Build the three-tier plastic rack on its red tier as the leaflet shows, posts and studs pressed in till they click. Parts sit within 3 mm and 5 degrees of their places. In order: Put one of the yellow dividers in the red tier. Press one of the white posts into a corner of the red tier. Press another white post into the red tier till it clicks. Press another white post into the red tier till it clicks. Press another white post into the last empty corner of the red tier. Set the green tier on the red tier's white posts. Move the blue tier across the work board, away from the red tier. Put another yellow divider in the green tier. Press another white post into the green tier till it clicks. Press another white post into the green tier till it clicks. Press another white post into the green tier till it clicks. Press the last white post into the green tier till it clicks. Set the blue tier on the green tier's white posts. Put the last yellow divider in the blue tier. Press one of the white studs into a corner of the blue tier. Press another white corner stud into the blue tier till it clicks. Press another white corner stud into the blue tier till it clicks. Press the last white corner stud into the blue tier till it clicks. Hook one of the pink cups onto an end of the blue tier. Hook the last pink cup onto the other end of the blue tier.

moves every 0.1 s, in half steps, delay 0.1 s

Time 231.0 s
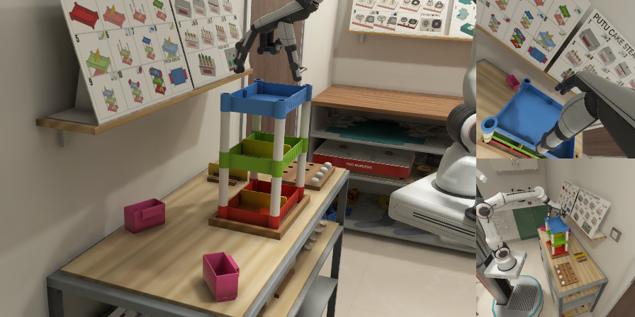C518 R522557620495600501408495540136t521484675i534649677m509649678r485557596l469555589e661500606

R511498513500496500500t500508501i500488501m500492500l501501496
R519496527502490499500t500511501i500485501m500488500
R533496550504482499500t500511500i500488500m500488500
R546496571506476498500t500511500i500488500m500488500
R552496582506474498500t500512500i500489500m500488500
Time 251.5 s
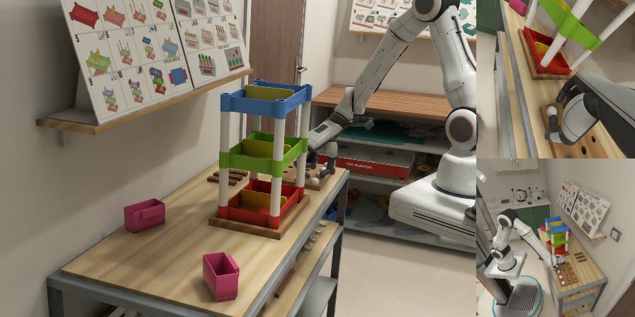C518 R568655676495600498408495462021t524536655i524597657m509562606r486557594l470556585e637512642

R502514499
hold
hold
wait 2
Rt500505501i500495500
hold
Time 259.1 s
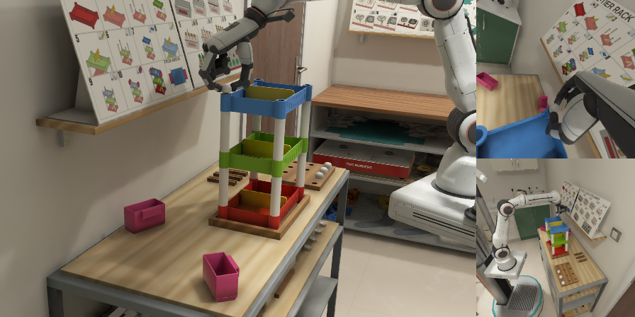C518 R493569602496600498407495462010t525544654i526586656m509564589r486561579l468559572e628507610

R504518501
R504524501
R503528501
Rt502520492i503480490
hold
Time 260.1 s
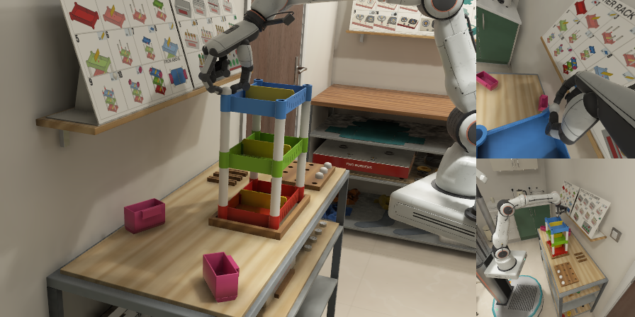C518 R493570602496600498407495463010t525544654i528586656m509564589r486561579l468559572e628507610

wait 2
R504502499t501510496i500489495
R504500499t501500500i500499500
Rt500499500i500501500
R504498501t500499500i501501500
R504488501t500498500i500502500
R504476501t500497500i500502500
R506472506t499493501i499509500m500499506r500498505l501498505
R513474515t499495501i497508500m500499508l501498504
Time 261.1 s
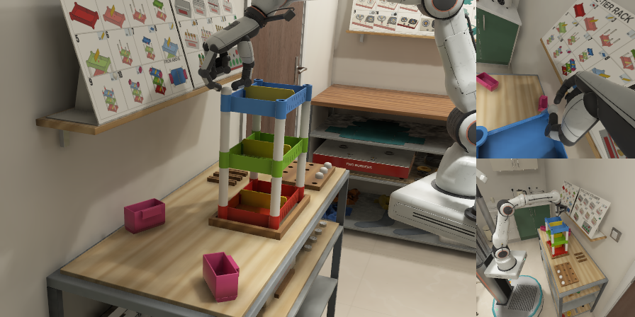C518 R494567602496600498407495462015t525540654i528590657m509564589r486561579l468559572e628507610

R528480533t499498501i497505500m500499508r500497510l501497508
R543484555t499500500i497501500m500500508r500499506l501499504
R556488575m500499508r500500505
R562490583r500500503l501500502
R564494587m500500503r500500503
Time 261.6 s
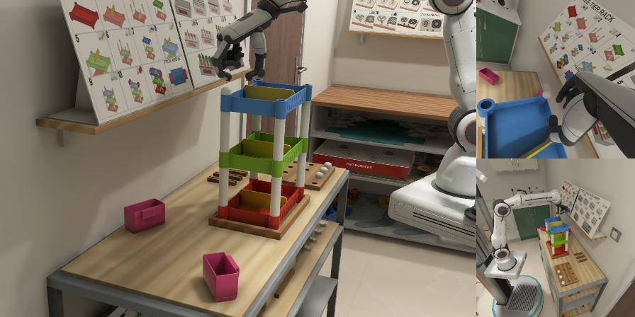C518 R504563615495600498407495462022t524536654i524597657m509562603r486559589l469556580e635504611

R566496588l500500502
R566500588r500499502l500500503
R566502588
R566504586m500500501r500499502
R565504584l501499501
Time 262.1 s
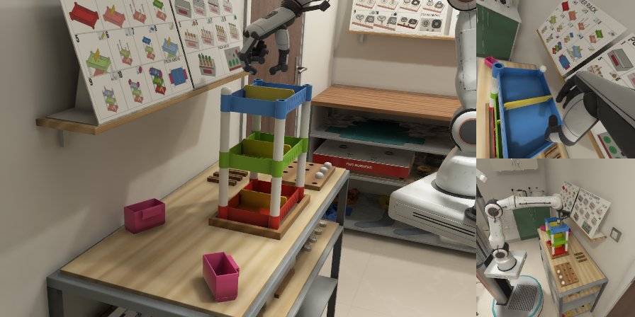C518 R521563639494600498407494462022t524536654i524597657m509562605r486557593l469556584e646502613

R568508585
R568516585
R566530580
R563546572499500498500
R556568556
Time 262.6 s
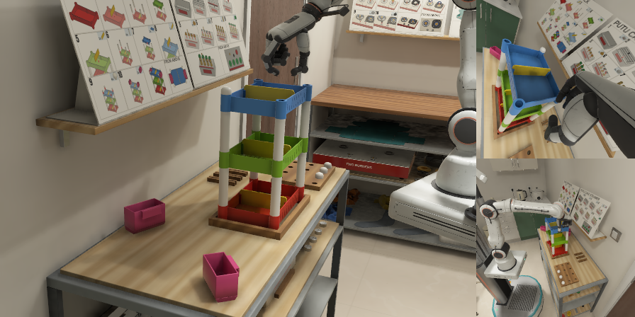C518 R539569661494600498408494462022t524536654i524597657m509562606r486557594l470555584e651501614

R548584537
R543594528
R540598525
R537594524
R540592525502502499500
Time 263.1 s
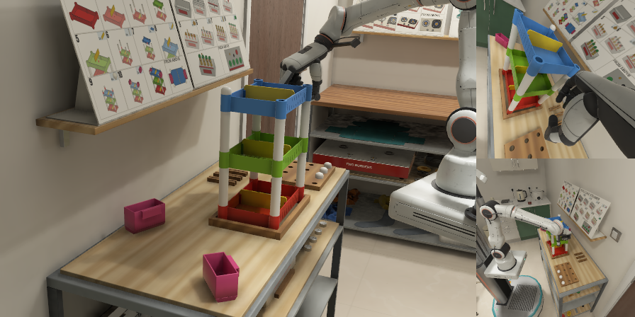C518 R551593670495600498408494462022t524536654i524597657m509562606r486557594l470555584e651501617

R543592528
R543592530
R542592533
R543592535
R542588533
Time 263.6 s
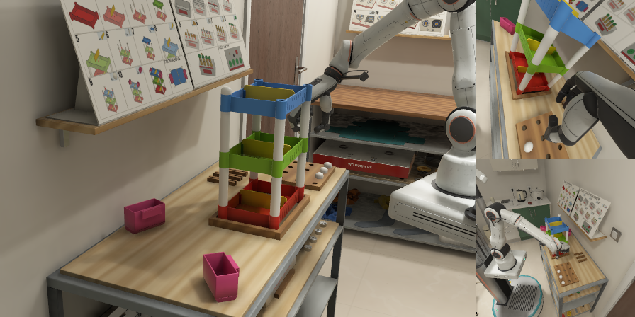C518 R562619679495600498407495463022t524536654i524597657m509562606r486557594l470555584e647503625

R544590532
R541586531
R540584531
R532572527
R523558520
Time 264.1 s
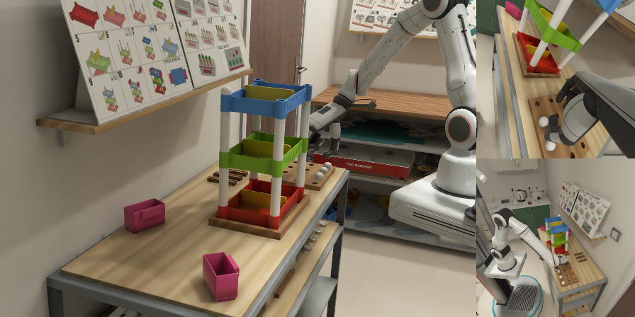C518 R573643688495600498407495463022t524536654i524597657m509562606r486557594l470555584e642509640

R513540508
R507526502
R502512499
hold
hold
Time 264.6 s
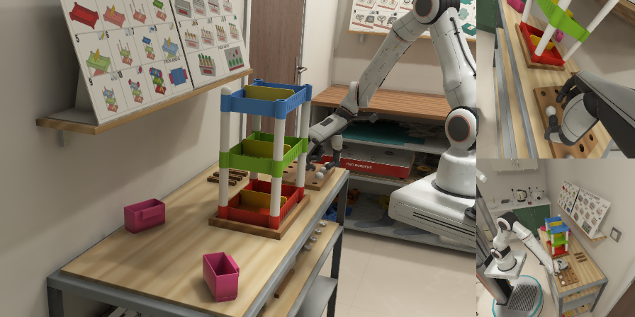C518 R575652690495600498407495463022t524536654i524597657m509562606r486557594l470555584e640513647

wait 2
R502498499
R502500499
R504514499
R504526501502500499500
R503532501
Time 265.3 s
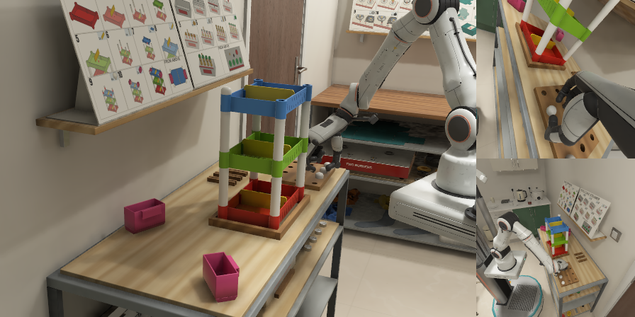C518 R575654690496600499407495463022t524536654i524597657m509562606r486557594l470555584e640514648

R502526499
R502514499
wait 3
Rt500500501i499500500
hold
hold
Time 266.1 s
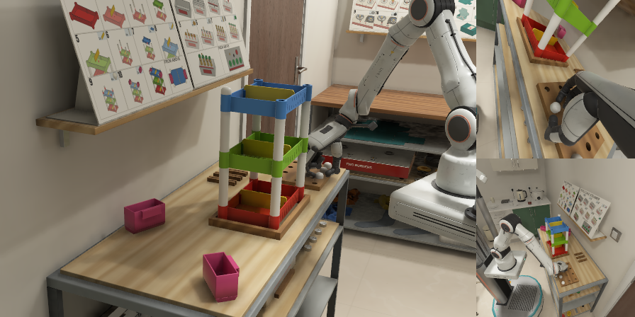C518 R576658690496600499407496463022t524536654i524597657m509562606r486557594l470555584e638516651

Rt500505501i500495500
Rt500505500
Ri501495500
Ri500499500
Rt500501500
Rt500502500
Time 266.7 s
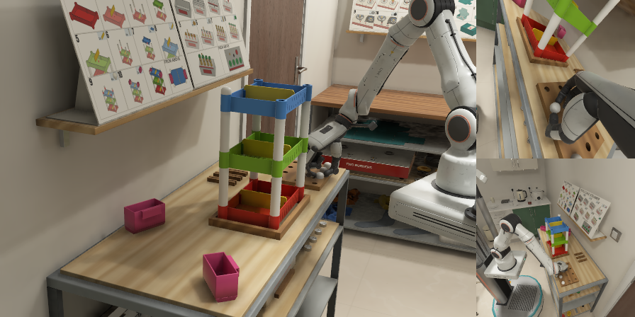C518 R575658690496600499407496463014t524542654i524593657m509562606r486557594l470555584e638516651

Rt500503500
Rt500503500
Rt500503500
hold
Rt500502500
Rt500502500
hold
Rt501501499i501495498m500500499r500500499
Rt501509496i502488495m500500496r500500496l500501497
Rt502516492i503481491m500499495l501501496
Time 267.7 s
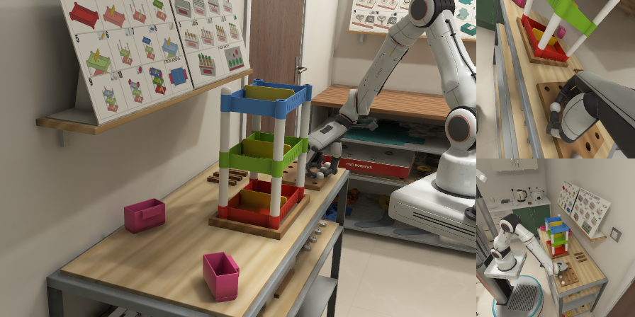C518 R575659690496600499407496463009t524546654i524592656m509562605r486557594l470555584e638516651

R501492497t502518491i503481491m500500495r500500496
R504478499t502519492i503481492m500500495r500500496l501501496
R503460495t502517493i503483493m500500496r500500496
R500448485t502513495i502487495m500500496r500501496l501501497
R496434474t501508497i501491497m500500496r500501496l500501497
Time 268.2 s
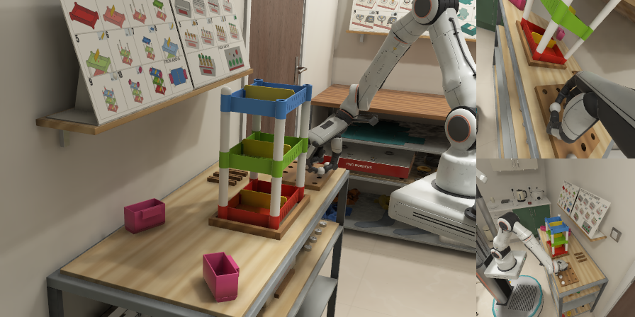C518 R575653690496600500407496463007t524547654i525589656m509562597r486557587l470557578e640514648

R495418464t502511495i502489496m500500496r500501496l500501497
R495408459t502513494i503487494m500500496r500501496l500501497
R494402456t502515493i503485493m500501496r499501496l500501497
R494404456t502517492i503483492r499501497
R494404456t502519491i503482491m500502498r499502498l500501498
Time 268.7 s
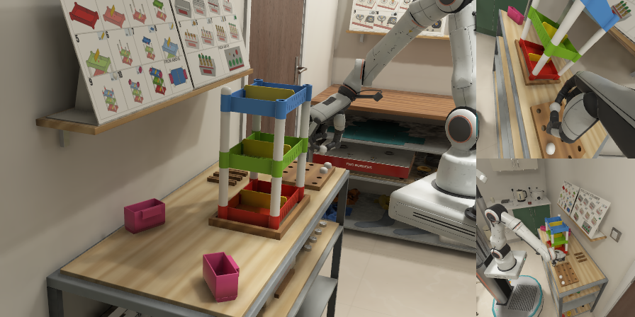C518 R574629679495600500407496463008t525547654i525589656m509563591r486558581l469559573e648504629

R494404456
R494402456t502520491i503481491m500501499r500502499
R497402457t503520491
R497402457
R497402459
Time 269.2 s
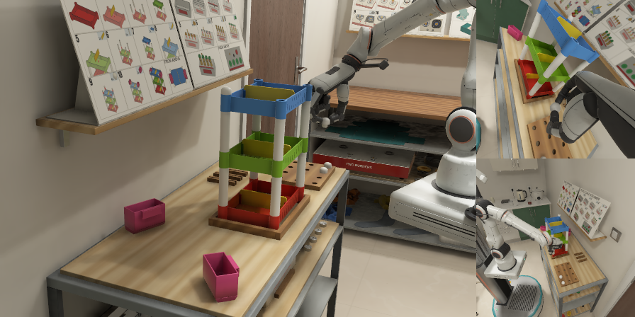C518 R572603667495600501407496463008t524547654i525589656m509564589r486561579l469559572e660500609

R500400460
R502402461
R502402461
R497408451
R486420437
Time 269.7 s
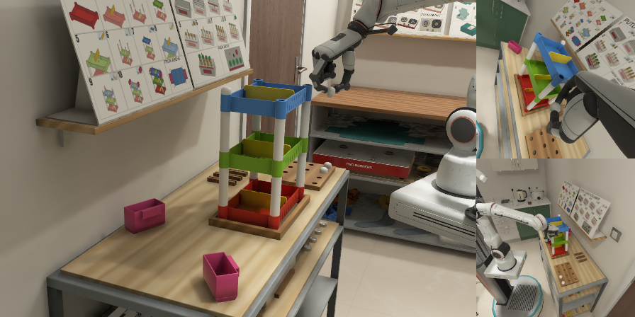C518 R572576656495600501407496463008t524547654i525589656m509564589r486561579l469559572e670501596

R472442427497498499500
R458462417
R450476411
R446484412
R445486413
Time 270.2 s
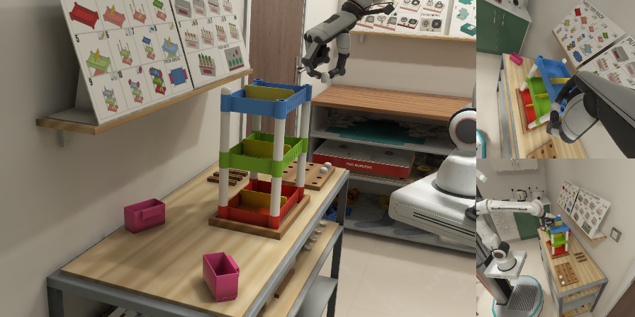C518 R562564634497600500407497463008t524547654i525589656m509564589r486561579l469559572e678502594

R444488411
R445492413
R443494413
R443496413
R443496413
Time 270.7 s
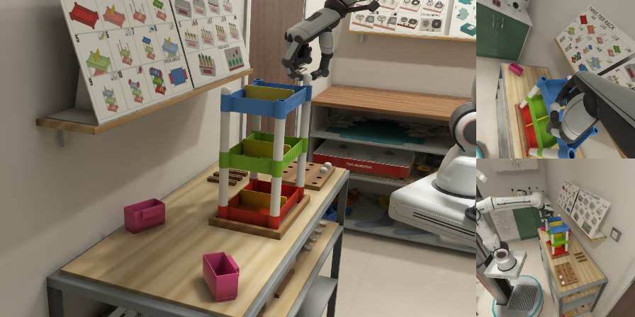C518 R545562610497600500407497463008t524547654i525589656m509564589r486561579l469559572e677501602

R443498415
R448500424
R459504438
R470506453
R483512472
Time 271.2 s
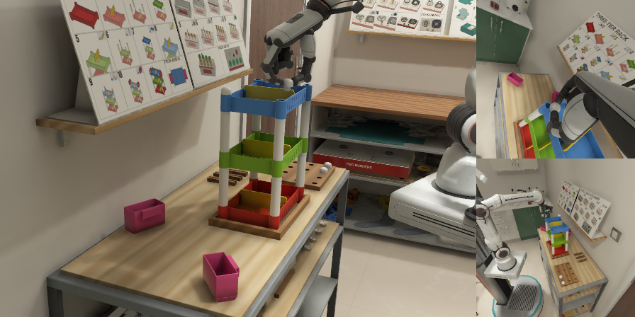C518 R531562589497600499407497463008t524547654i525589656m509564589r486561579l469559572e666500606

R493516492
R498514501
R501506502t503516493i503485494m500500499r500501499
Rt502512495i502489496m500501498r499502498l500501499
Rt501509496i501492497
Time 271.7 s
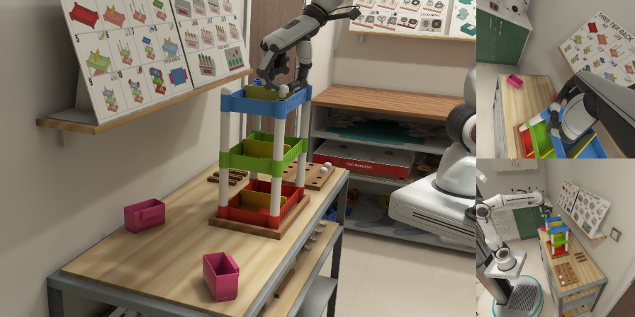C518 R529565587496600499407495463008t525547654i525589656m509564588r486561579l469560572e664500606

Ri501492497m499500500r500500499
Rm500499501l501499501
hold
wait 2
R499502503m500500501r499500501
R497504505
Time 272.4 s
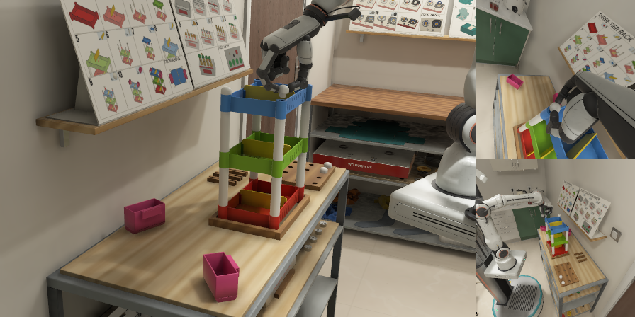C518 R529565587495600498407495463009t525547654i525590656m509564588r486561578l469560571e664500606

R499506504
R501506502
R503508501
R503512501
hold
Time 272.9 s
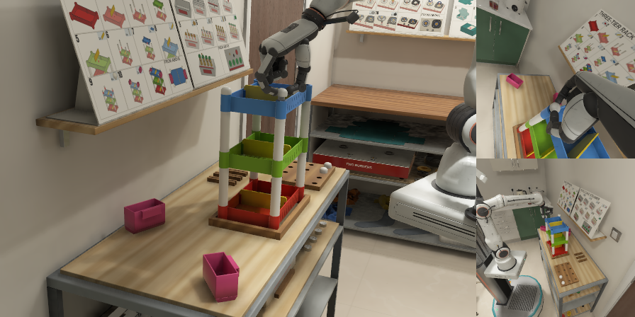C518 R529568587495600499407495463009t525547654i525590656m509564589r485561579l469560572e663500606

R503502501
hold
hold
hold
R503504501
R503510501
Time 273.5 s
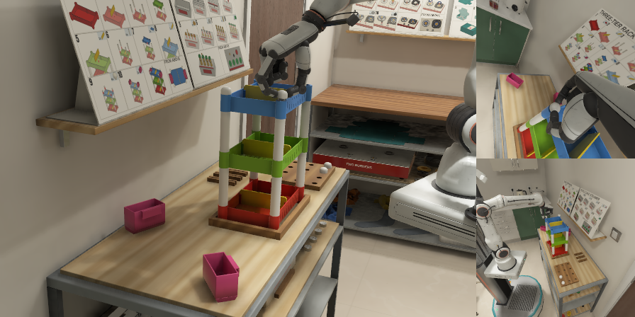C518 R529569587495600499407495463009t525547654i525590656m509564589r485561579l469560572e664500606

R503516501
R503520501
R503522501i502490497
R503524501501500497500t502512496i502488496
R503522501t502514495i502486495
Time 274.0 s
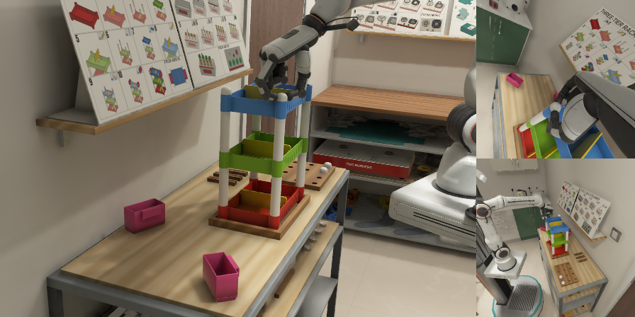C518 R529571587495600498407494463009t525547652i525590655m509564589r485561579l469560572e664500606

R503520501t502515495i503483493
R503510501t502517494i503482492
R503500501t502519493i504480491
R503498501
Rt502520492
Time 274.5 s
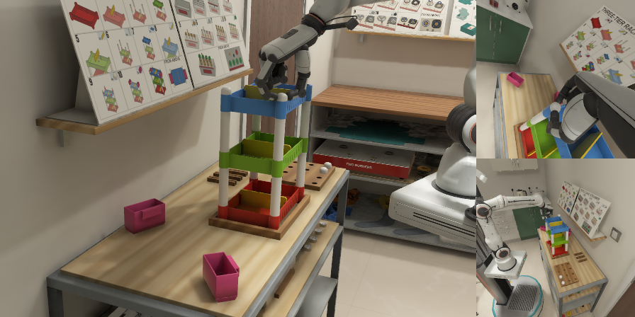C518 R529571587496600499407496463008t525547653i525590655m509564589r485561579l469560572e663500606

Ri503480491
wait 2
R503498501t501510496i502489496
Rt501500500i501500500l500500501
R503498501t500499500i500501500l500500501
R503494501t500498500i500501500l501500500
R503486501t500498500i500501500l501500499
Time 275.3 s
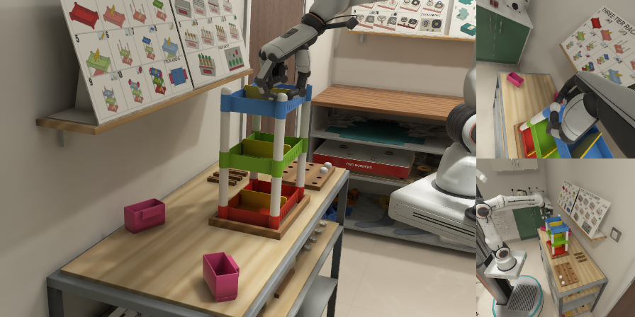C518 R529570587496600499407496463011t525546653i525592656m509564589r485561580l468560573e663500606

R503476503t500497500i500502500
R505472509t499493501i499506500m500498506r501497504l501497503
R508474518t499493501i499504500m500499508r501496505l500498504
R516480543m500499508r500498509l501497508
R525484570t500497500m500500509r500499506l501499504
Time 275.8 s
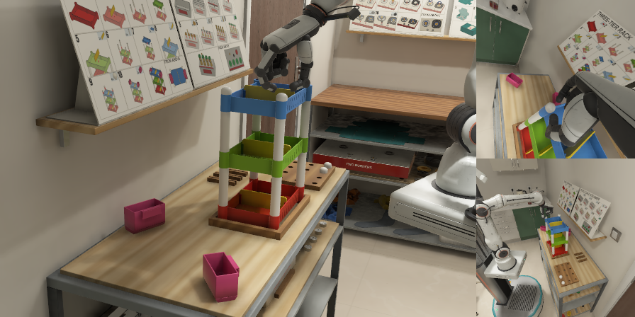C518 R530565590496600499407496463020t524538654i524597656m509563596r486558584l468557575e664500606

R533488588m500499508l502497505
R536490598r500500503l501499504
R538494603r500500503
R538498603m500500501r500500503
R538500603r500500503l500501502
